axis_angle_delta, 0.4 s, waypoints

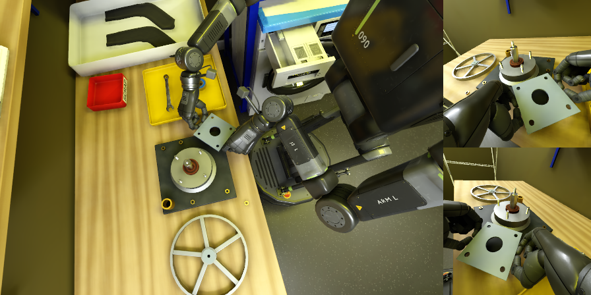R 443 -106 36, -30 33 -89, 75 67 -1, 0, tips 17 38 105, 19 55 107, 6 43 69, -10 41 61, -22 40 56. L 368 -19 34, 28 -32 -90, -74 -67 0, 0, tips 17 -39 105, 19 -55 107, 7 -44 69, -10 -41 61, -21 -40 55. Base. Camera 412 222 710, -2 -31 -95, -97 23 -6

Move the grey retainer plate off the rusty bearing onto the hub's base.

right position: -0.3 0.6 -2.9; rotation: -0.07 0.06 1.00 2.9; thumb: 0.1 0.2 -0.1; index: 0.0 -0.2 -0.1; middle: 0.0 0.0 -0.1; ring: 0.0 0.0 -0.1; little: 0.1 0.0 0.0
left position: 0.1 -0.5 -2.6; rotation: -0.15 0.01 0.99 2.1; thumb: 0.1 -0.2 -0.1; index: 0.0 0.3 -0.1; middle: 0.0 0.0 -0.2; ring: 0.0 0.0 -0.2; little: 0.1 -0.1 -0.2
base: 0.0 0.0 0.0
